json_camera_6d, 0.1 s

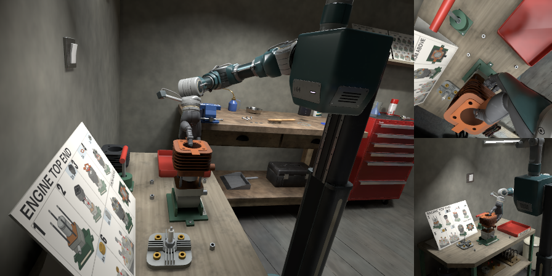R -58 37 756, 19 71 -68, -22 70 68, 51, tips 16 20 124, 21 86 125, 4 87 125, -13 88 122, -27 76 109. Base. Camera 1265, 12 -95 -30
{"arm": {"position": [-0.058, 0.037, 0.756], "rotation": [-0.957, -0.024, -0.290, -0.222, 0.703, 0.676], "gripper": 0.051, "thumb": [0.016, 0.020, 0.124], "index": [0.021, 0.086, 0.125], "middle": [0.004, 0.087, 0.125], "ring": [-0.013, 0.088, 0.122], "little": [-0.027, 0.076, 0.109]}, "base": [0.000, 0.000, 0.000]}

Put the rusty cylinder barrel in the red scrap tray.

{"arm": {"position": [-0.056, 0.009, 0.746], "rotation": [-0.957, -0.025, -0.289, -0.217, 0.723, 0.656], "gripper": 0.036, "thumb": [0.018, 0.049, 0.115], "index": [0.021, 0.060, 0.122], "middle": [0.004, 0.069, 0.123], "ring": [-0.013, 0.083, 0.122], "little": [-0.027, 0.076, 0.109]}, "base": [0.000, 0.000, 0.000]}
